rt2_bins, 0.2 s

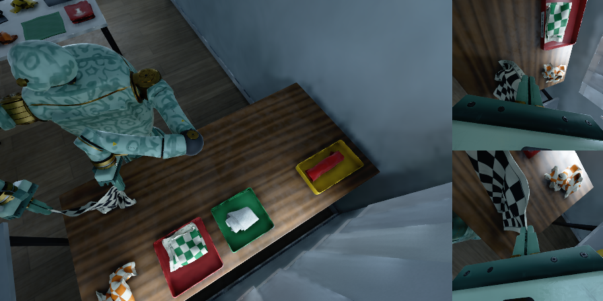R 474 -188 273, 28 24 -93, 95 -17 25, 2. L 451 71 281, 40 -5 -91, 91 -6 40, 2. Base. Camera 729 399 1005, -41 10 -91, 24 97 0

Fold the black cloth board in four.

0 130 137 145 118 112 146 247 135 139 144 133 122 123 247 128 128 128
